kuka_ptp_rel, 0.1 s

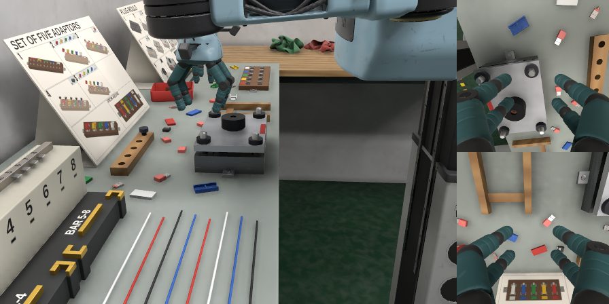R joints 84 77 -88 117 87 -87 -49, 412 -321 127, -1 1 -100, 1 100 1, 50, tips 19 -33 131, 19 33 131, -19 33 131, -19 -33 131. L joints 86 15 -89 104 86 -92 -101, 377 -25 141, 0 1 -100, 99 -17 0, 54, tips 19 35 131, 19 -35 131, -19 -35 131, -19 35 131. Torso joints 738. Base. Camera 239 819 392, 10 -92 -39, -100 -10 -2

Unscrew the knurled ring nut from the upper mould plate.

R: GRIP(50.4)
L: PTP_REL {A1 0.37, A2 -2.10, A3 -0.32, A4 -0.52, A5 0.30, A6 0.26, A7 -7.98}
L: GRIP(54.2)
